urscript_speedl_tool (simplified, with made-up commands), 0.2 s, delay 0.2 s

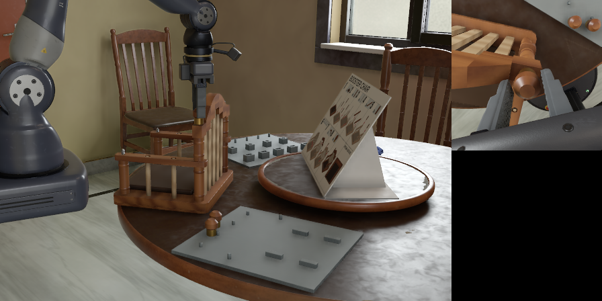R -62 280 1343, 0 100 0, 25 0 -97, 35. Base. Camera 535, 0 27 96, 100 -1 0

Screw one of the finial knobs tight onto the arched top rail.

speedl(in_tool([-0.002, -0.001, -0.003, 0.04, -0.02, -0.02]), a=5)
rq_move(254)
set_base([0.000, 0.000, 0.00])
